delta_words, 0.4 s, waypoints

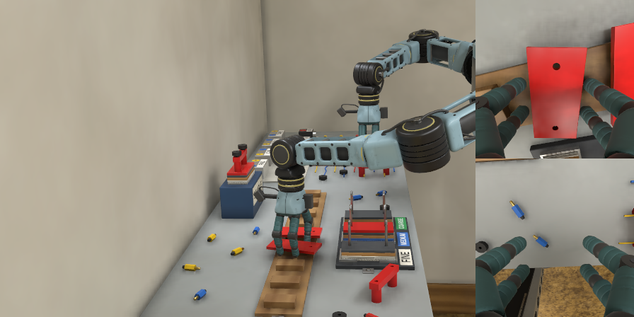R 358 464 1908, 0 100 0, 22 0 97, 61, tips 19 -38 131, 19 39 131, -19 38 131, -19 -39 131. L 94 566 1445, 0 100 0, 42 0 91, 61, tips 19 39 131, 19 -39 131, -19 -39 131, -19 38 131. Base. Camera 596, -2 24 97, 100 6 0

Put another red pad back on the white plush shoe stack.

R right 0t500500500i500499500m500499500r500500500 L right 0 close 26t500482498i500524496m500524496r500476496 B500500500
